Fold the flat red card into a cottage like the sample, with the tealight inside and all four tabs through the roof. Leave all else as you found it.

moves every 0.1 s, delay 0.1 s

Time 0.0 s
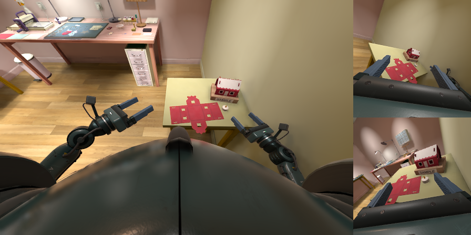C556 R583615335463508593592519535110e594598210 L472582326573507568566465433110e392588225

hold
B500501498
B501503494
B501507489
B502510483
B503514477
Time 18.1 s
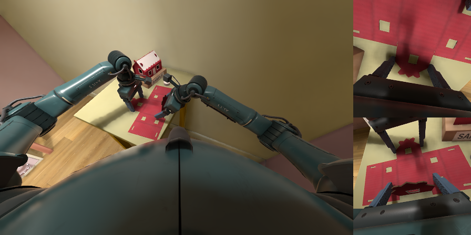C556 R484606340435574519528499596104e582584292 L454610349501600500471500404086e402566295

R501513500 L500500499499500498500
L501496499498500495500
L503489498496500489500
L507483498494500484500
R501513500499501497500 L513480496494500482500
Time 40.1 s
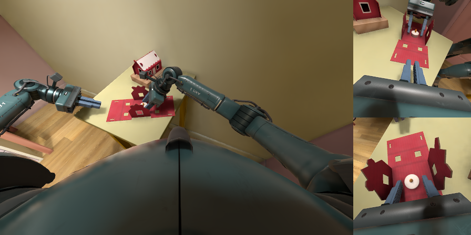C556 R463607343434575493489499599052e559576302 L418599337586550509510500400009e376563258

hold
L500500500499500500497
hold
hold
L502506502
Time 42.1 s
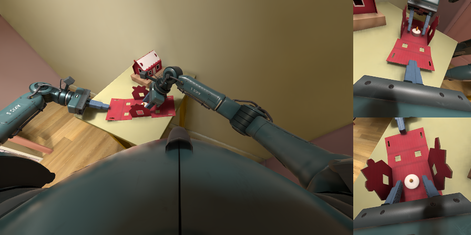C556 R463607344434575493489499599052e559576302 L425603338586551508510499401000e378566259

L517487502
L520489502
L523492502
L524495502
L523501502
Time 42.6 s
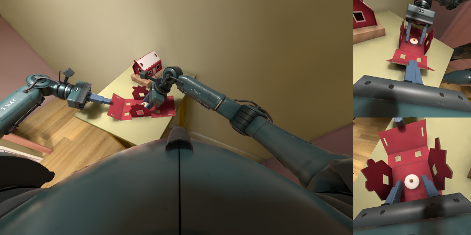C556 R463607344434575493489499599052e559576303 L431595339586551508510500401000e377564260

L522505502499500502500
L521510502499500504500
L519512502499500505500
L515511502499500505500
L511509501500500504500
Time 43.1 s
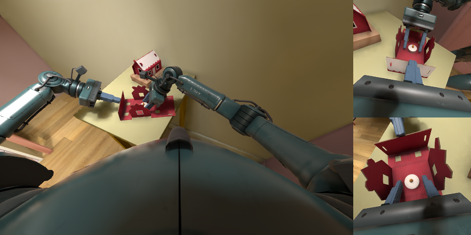C556 R463607344434575493489499599052e559576302 L442595340584554508510499400000e379566262

L506506501500500503500
hold
hold
hold
hold
hold
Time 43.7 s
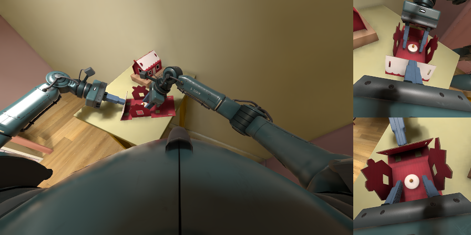C556 R463607344434575493489499599052e559576302 L445597340581558508510500400000e380566263

L499502502
hold
hold
hold
L489504500499500503500
L480506499499500506500
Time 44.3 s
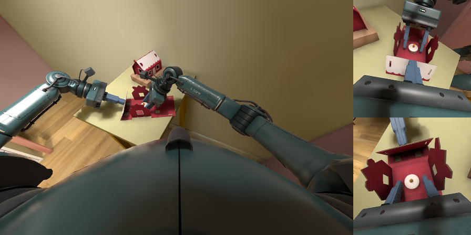C556 R463607344434575493489499599052e559576302 L445598340581558508510500400000e380566263

L476510498499501508500
L477514498499501508500
L482517499499500508500
L489518499499500507500
L497515500
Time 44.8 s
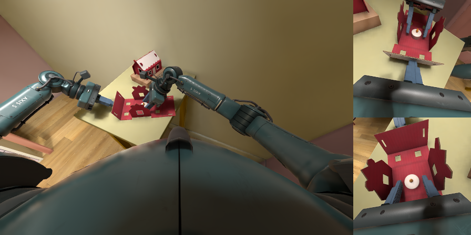C556 R463607344434575493489499599052e559576302 L434603339573568507509500400000e378563262

L503510501
L508506501
L510503502
L511500502
L511499502500500498500
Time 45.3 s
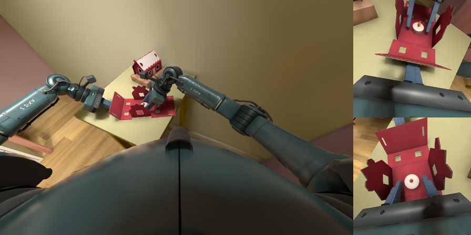C556 R463607344434575493489499599052e559576302 L436608339571570506509499400000e379565263

L512496502501500494500
L510492502501500492500
L510490501
L511490501500500498500
L512491502
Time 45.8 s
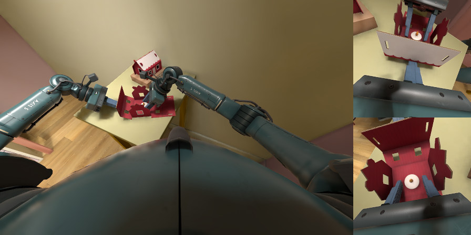C556 R463607344434575493489499599052e559576302 L441605340576565507509500400000e380567264

L512494502
L512496502
L512497502
L511499502
L509501502
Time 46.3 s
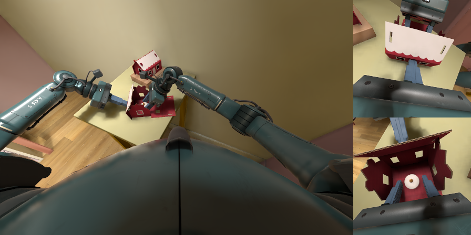C556 R463607344434575493489499599052e559576302 L448601340576565507509500400000e381567266

L507502502
L508501501
hold
hold
L504501500
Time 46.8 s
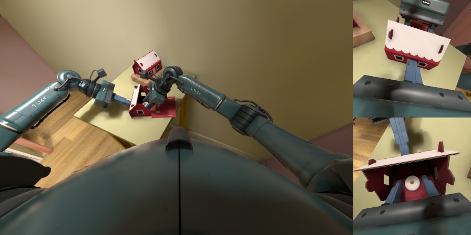C556 R463607344434575493489499599052e559576302 L450601341576565507510500400000e382568267

hold
R499509499 L503501500
R501504499500503499500 L498501499
R504498500500506499500 L492500499
R511491500499505501500 L488495499
R517485501499502504500 L490489499
R525482501500500507500 L494486500
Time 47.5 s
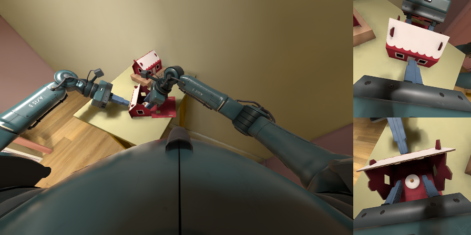C556 R466606343434575497494500600052e562576302 L448600340576564507509500400000e381567265

R533480502500500510460 L498484500
R540483502499500512460 L503484500500500501500
R543489502499500512460 L508485501
R544495503499500511461 L511486502500500502500
R543500503499499510500 L512487501
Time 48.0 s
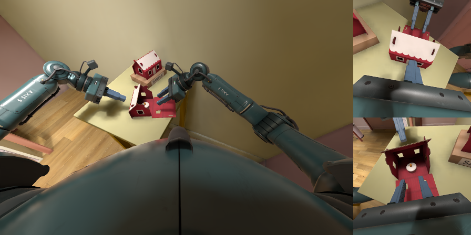C556 R484597344422562497495499600030e580580296 L448592340576565507510500400000e380564266

R539504502499499508500 L514489501499500501500
R534506501500500506500 L515494501499500501500
R525506501500500504500 L514499502
R517504501 L511504501
R508502501 L508506501
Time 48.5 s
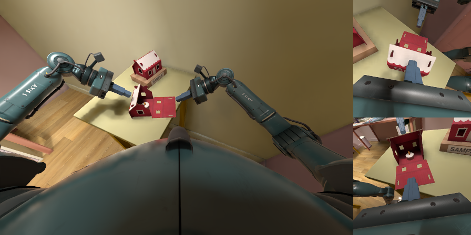C556 R504598345414551496495499600000e593583287 L455588341574567507510499400000e382564271

R504501500 L507507500
R501501500 L504505501
hold
hold
hold
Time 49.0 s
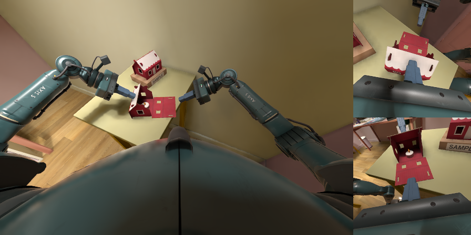C556 R506599346414550496495499600000e594583286 L458590341574567507510499400000e383566272

hold
hold
L500499499
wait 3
R498506500500500501500
R495512499500501501500e494508495
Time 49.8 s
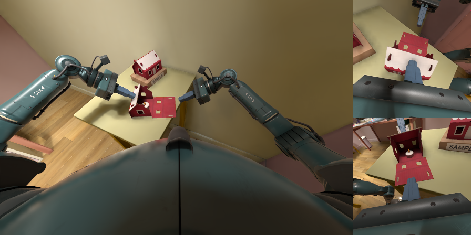C556 R506599346414550496495499600000e594583286 L458590341574567507510499400000e383566271

R493516498
R492517498
R493516499
R493512500500501500500
R492506499
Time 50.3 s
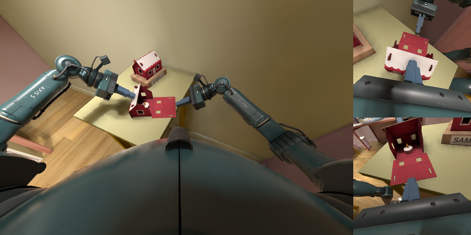C556 R503607345413550496496499600000e591587284 L458590341574567507510499400000e383566271

R490504499500500500500
R490503499 L500501500
R492501499
R495498499
R496494499
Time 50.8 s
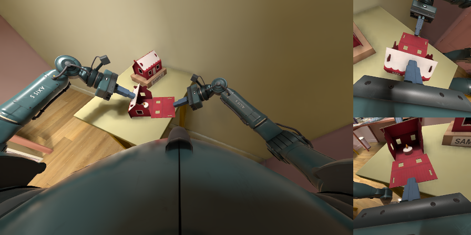C556 R500607345413550497496499600000e589587285 L458590341574567507510499400000e383566271

R495489499
R494487499
R492486499
R489485499
R485485498 L502502500
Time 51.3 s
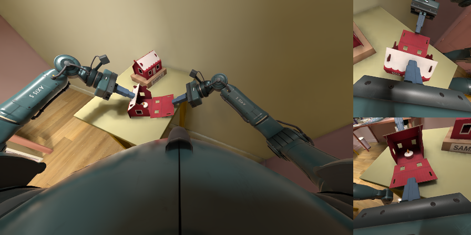C556 R498602345414550497496499600000e589586286 L457589341574567507510499400000e383566271

R481486498
R479489498
R479492498
R478498498
R477503498500500498500
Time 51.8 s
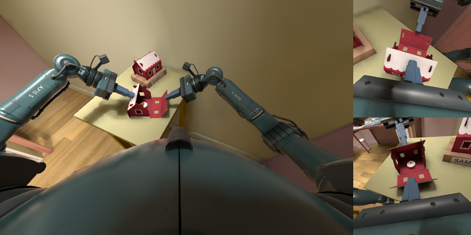C556 R490594345413549497496499600000e586584290 L457589341574567507510500400000e383565272

R479509498500500495500
R481514498499499494500
R485519498499500493500
R489522498499500493500
R496522499
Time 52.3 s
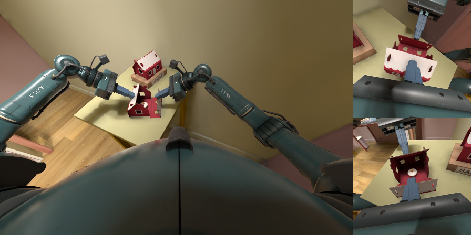C556 R481595344416555498496498600000e579582295 L458589341574567507510500400000e383565272

R497503500500500498500
hold
hold
hold
R510502502500500497500
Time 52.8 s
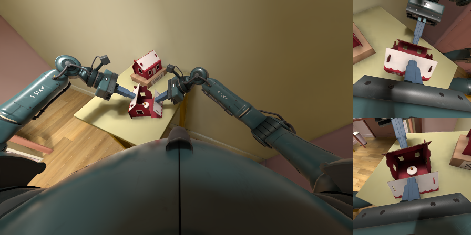C556 R479598344418557497496499600000e578582295 L458590341574567507510499400000e383566271

R520505503500500494500
R524509502500500492500
R522513501500500492500
R517516501501500492500
R511517501501500493500
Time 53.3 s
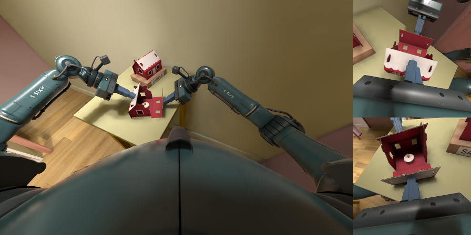C556 R489602345425566498496499600000e583580295 L458590341574567507510499400000e383566271

R502514500500500496500
R496510500500500498500
R492506499
R490502499
R488500500500500501500
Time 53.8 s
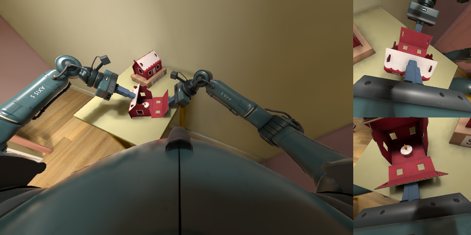C556 R489608345429570498496499600000e582580295 L458590341574567507510499400000e383566271

R489499500500500503500
R489495499499500506500
R489491499499500507500
R489489500500500505500
R489489500
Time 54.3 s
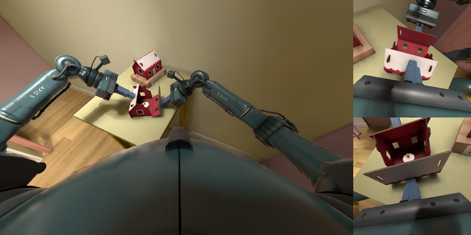C556 R483605345424565497496499600000e579582295 L458590341574567507510499400000e383566271

R488490500e490500503
R487492500
R487495500
R488497499
R489499499
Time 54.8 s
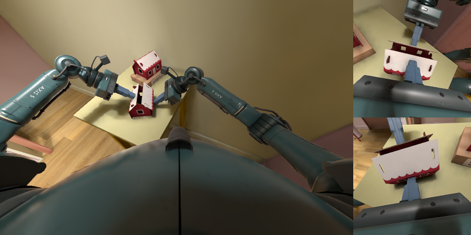C556 R477601345423564498496499600000e575581297 L458590341574567507510499400000e383566271

R490500499
R493501500
R494501500
hold
hold
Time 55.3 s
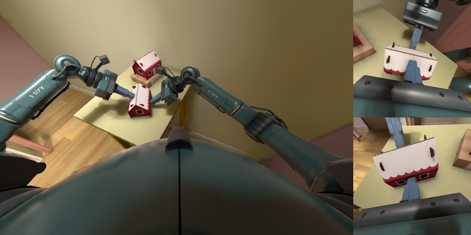C556 R474601345423564498496499600000e572581298 L457590341574567507510499400000e383565271

R496500498
hold
R497500499 L502501500
R502497499 L498498500
R510494500500500501540 L491494499500500499540
R520490501500500500540 L482490499500500500540
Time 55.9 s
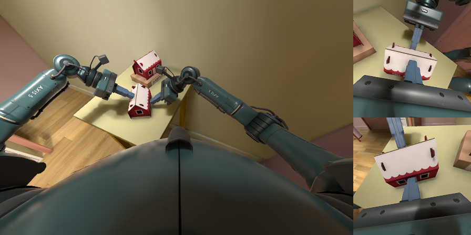C556 R474600344423564498496499600000e572581297 L456589341574567506509499400000e383565271

R526486501500500500540 L476488499500500500540
R528483501500500500540 L473486499500500500540
R529483501500500500540 L473486498500500500540
R528482501500499500540 L473486498500500500540
R527481501500499500536 L472487498500500500536
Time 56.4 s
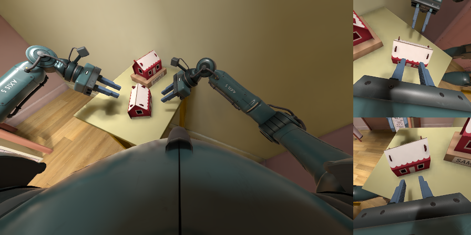C556 R489592345423564498496499600039e583578296 L443582340574567507510499400039e379560267

R524483501 L475489499
R521486501 L479490499
R516489501 L484492499
R511492501 L488495499
R505496500 L494498499
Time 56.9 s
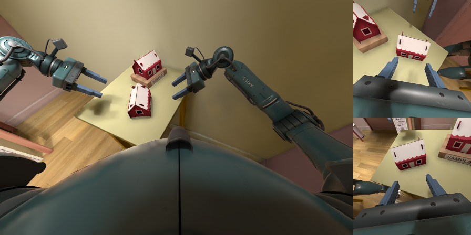C556 R500584345423564498496499600070e591574295 L432577339574567507510499400071e376555264

hold
hold
hold
hold
hold
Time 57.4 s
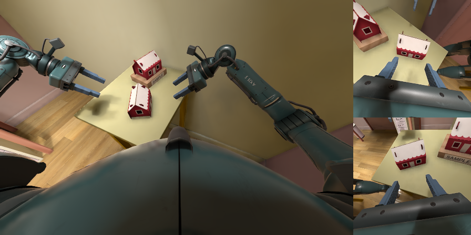C556 R501584345423564497496499600070e592574295 L431576339574567507510499400071e375555263

hold
hold
hold
hold
hold
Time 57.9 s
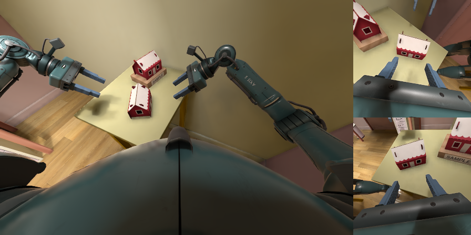C556 R501584345423564497496499600070e592574295 L431577339574567507510499400071e375555263

done
